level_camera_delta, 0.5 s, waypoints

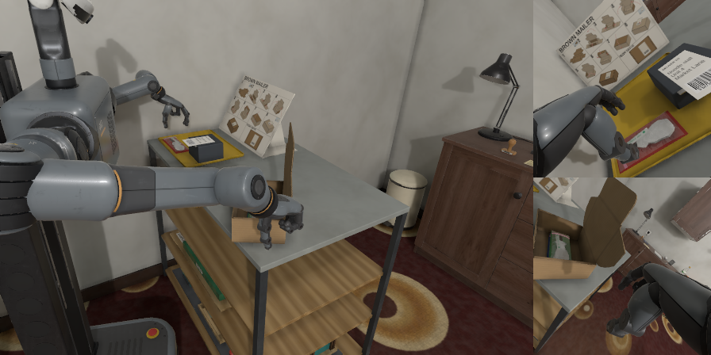R 54 481 653, 10 99 10, 71 -15 69, 39, tips 17 8 124, 27 84 125, 6 44 75, -13 40 67. L -374 521 1486, 0 100 1, -83 0 -56, 72, tips 17 -2 123, 28 -91 125, 6 -91 125, -13 -40 67. Base. Camera 1447, 2 46 89, 100 -5 0

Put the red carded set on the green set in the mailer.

R500500500500500500501t500500500i500500500m500500500r500500500 L497577501500502500499i500500500m500500500r500500500 B500500500
